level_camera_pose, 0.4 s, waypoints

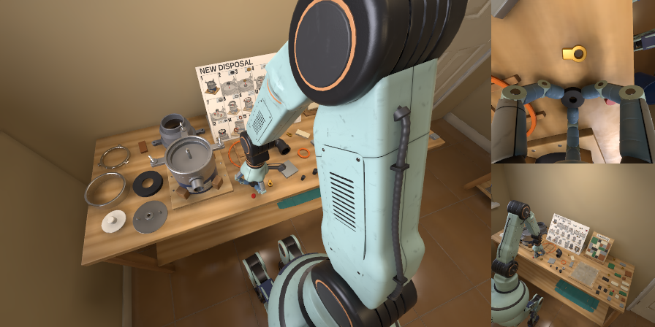R 30 638 332, 0 100 0, -51 0 -86, 29, tips 0 -23 132, 19 11 132, -20 11 132. Base. Camera 637, 0 83 55, 100 0 0
R508659333500600500449500414029t500500500i500500500m500500500 B500500500

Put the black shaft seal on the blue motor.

R507658333500600500449500414014t500502499i496498498m504499498
